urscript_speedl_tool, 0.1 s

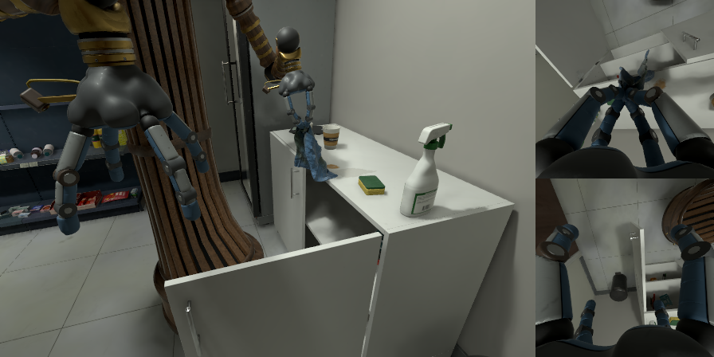R -200 182 365, 0 100 1, 61 -1 79, 195, tips 0 -110 179, 109 0 179, 0 109 179, -109 0 179. L 120 234 949, 18 97 -19, -63 26 74, 5, tips 0 13 179, 13 0 180, 0 -12 180, -13 0 179. Camera 1282, -2 43 90, 100 5 0

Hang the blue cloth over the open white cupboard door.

speedl(in_tool([0.043, -0.234, 0.000, 0.00, 0.00, 0.00]), a=5) # right
rq_move(0) # right
set_thumb([0.000, 0.000, 0.000]) # right
set_index([0.000, 0.000, 0.000]) # right
set_middle([0.000, 0.000, 0.000]) # right
set_ring([0.000, 0.000, 0.000]) # right
speedl(in_tool([0.209, -0.085, 0.000, 0.02, 0.14, 0.05]), a=5) # left
rq_move(255) # left
set_thumb([0.000, 0.000, 0.000]) # left
set_index([0.000, 0.000, 0.000]) # left
set_middle([0.000, 0.000, 0.000]) # left
set_ring([0.000, 0.000, 0.000]) # left
